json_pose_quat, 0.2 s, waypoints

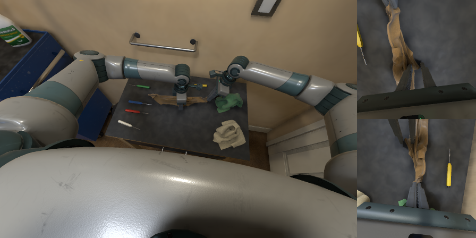R 570 -105 812, 0 26 -97, 100 0 0, 2. L 512 57 782, 0 0 -100, -98 -17 0, 28. Base. Camera 116 9 1470, 41 6 -91, 15 -99 0
{"right": {"position": [0.570, -0.105, 0.812], "rotation": [0.093, -0.702, -0.700, -0.093], "gripper": 0.002}, "left": {"position": [0.512, 0.057, 0.782], "rotation": [0.002, -0.766, 0.643, 0.000], "gripper": 0.028}, "base": [0.000, 0.000, 0.000]}

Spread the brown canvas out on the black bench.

{"right": {"position": [0.570, -0.105, 0.811], "gripper": 0.003}, "left": {"position": [0.512, 0.056, 0.777], "rotation": [0.002, -0.765, 0.644, -0.002]}}
